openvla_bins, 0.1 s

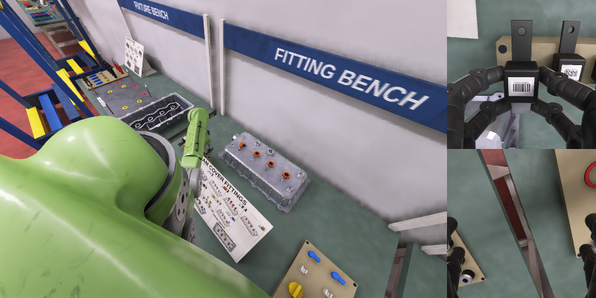R 461 613 338, 0 60 80, -45 -71 54, 126, tips 18 -74 147, 18 74 147, -18 74 147, -18 -74 147. L -113 8 868, 0 60 80, -70 -57 43, 27, tips 19 21 146, 18 -22 146, -18 -16 144, -18 16 144. Base. Head 38 53. Camera 806, 0 -60 -80

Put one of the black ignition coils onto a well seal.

128 128 128 128 128 128 255 128 128 128 128 128 128 128 128 128 128 128 128 128 121 119 128 128 128 26 128 128 128 128 128 128 128 128 128 128 128 128 128 128 128 128 128
